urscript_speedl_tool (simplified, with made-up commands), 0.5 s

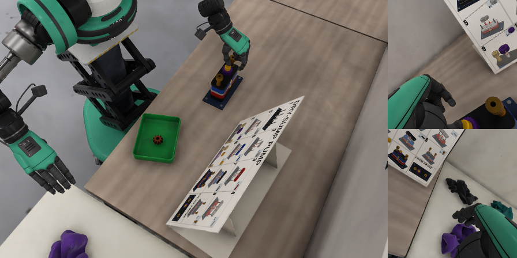R -348 789 353, 0 100 0, 74 0 -67, 96, tips 15 -12 123, 21 106 124, 4 106 125, -13 107 122, -28 104 102. L 149 864 775, 3 100 -2, -86 4 50, 14, tips 14 -27 123, 15 -68 125, 7 -43 74, -10 -40 66, -21 -39 60. Base. Camera 997, 1 86 51, 100 -1 0

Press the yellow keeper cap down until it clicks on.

right: speedl(in_tool([0.000, 0.000, 0.000, 0.00, 0.00, 0.00]), a=5)
right: rq_move(0)
right: set_thumb([0.000, 0.000, 0.000])
right: set_index([0.000, 0.000, 0.000])
right: set_middle([0.000, 0.000, 0.000])
right: set_ring([0.000, 0.000, 0.000])
right: set_little([0.000, 0.000, 0.000])
left: speedl(in_tool([0.002, -0.003, -0.031, 0.01, 0.02, 0.00]), a=5)
left: rq_move(213)
left: set_thumb([0.002, 0.001, 0.001])
left: set_index([0.000, 0.000, 0.000])
left: set_middle([0.000, 0.000, 0.000])
left: set_ring([0.000, 0.000, 0.000])
left: set_little([0.000, 0.000, 0.000])
set_base([0.000, 0.000, 0.000])
